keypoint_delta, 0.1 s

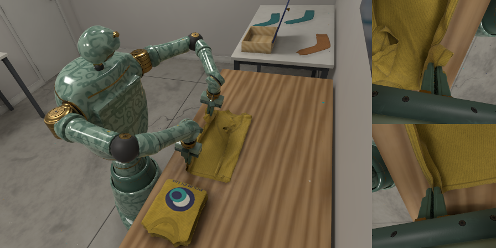R -104 884 737, -13 99 6, 91 14 -39, 3. L 19 852 1019, -18 98 6, -92 -19 35, 3. Base. Camera 947, -9 66 74, 99 13 0

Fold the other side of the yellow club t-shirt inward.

R514500494499498501490498504 L526499489496498503487498505 B500500500
